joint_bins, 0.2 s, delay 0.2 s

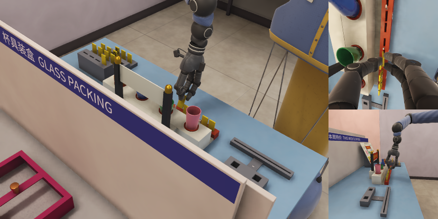R joints 104 37 -118 128 -65 -16 -17, 632 -134 101, 23 5 -97, -94 -25 -23, 0, tips 0 -11 176, 15 10 178, -15 11 178. Torso joints 693. Base. Camera 1329 680 942, -45 -61 -65, -83 56 6

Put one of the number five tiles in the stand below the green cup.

126 127 128 127 128 127 131 0 128 128 128 128 128 128 128 128 128 128 128 128 128
